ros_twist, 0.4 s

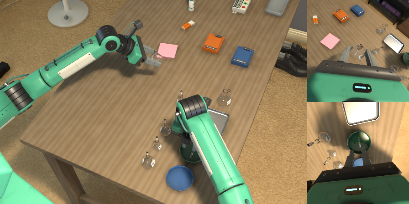R 605 -142 67, 0 -1 -100, 21 -98 1, 24. L 804 140 144, 57 -48 -66, -65 -76 0, 48. Camera 64 -451 1155, 46 38 -80, 59 -81 -5

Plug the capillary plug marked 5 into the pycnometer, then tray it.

right_twist: {linear: {x: -0.001, y: 0.000, z: -0.003}, angular: {x: -0.01, y: 0.01, z: 0.00}}
right_gripper: {position: 0.024}
left_twist: {linear: {x: 0.000, y: 0.000, z: 0.000}, angular: {x: 0.00, y: 0.00, z: 0.00}}
left_gripper: {position: 0.043}
